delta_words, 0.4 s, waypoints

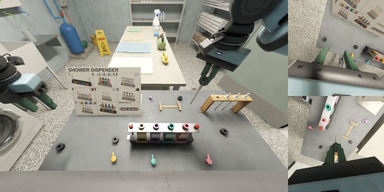R 225 224 281, 1 100 1, -64 0 77, 11. L -357 278 199, 1 100 1, 99 -1 15, 52. Base. Head 0 48. Camera 1333, 0 74 67, 100 0 0

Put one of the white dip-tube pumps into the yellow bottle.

R left 131 up 4 near 53 ccw 6 close 2 L right 0 E500500
